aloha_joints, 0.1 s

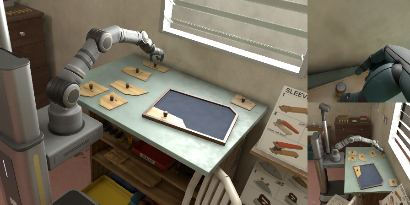R joints -6 48 -2 61 -25 29 79, 726 33 920, 36 33 -87, 68 -73 0, 24, tips 13 14 105, 13 65 106, 5 37 62. Torso joints 474. Base. Camera -567 -847 1588, 71 48 -52, 60 -80 8
[-0.101, 0.832, -0.042, 1.067, -0.428, 0.515, 1.377, 0.30, 0.013, 0.014, 0.105, 0.013, 0.065, 0.106, 0.005, 0.037, 0.062, 0.474, 0.000, 0.000, 0.000]

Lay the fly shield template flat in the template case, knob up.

[-0.109, 0.857, -0.049, 1.053, -0.431, 0.506, 1.388, 0.23, 0.013, 0.019, 0.105, 0.013, 0.058, 0.106, 0.006, 0.037, 0.062, 0.474, 0.000, 0.000, 0.000]
